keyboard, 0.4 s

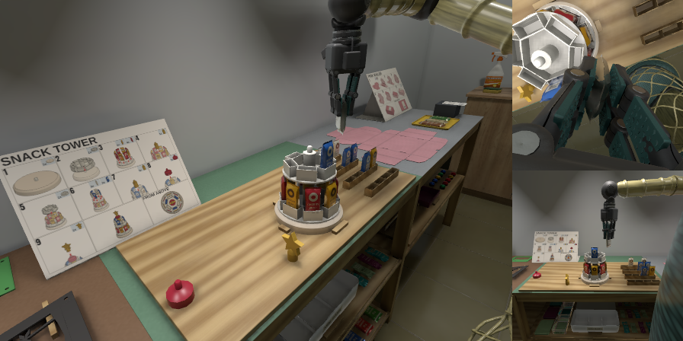R 207 158 691, 1 100 0, 100 -1 7, 15. Base. Camera 1246, -2 42 91, 100 5 0

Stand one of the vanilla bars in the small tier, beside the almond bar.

> a29 r2 s18 q8 x7
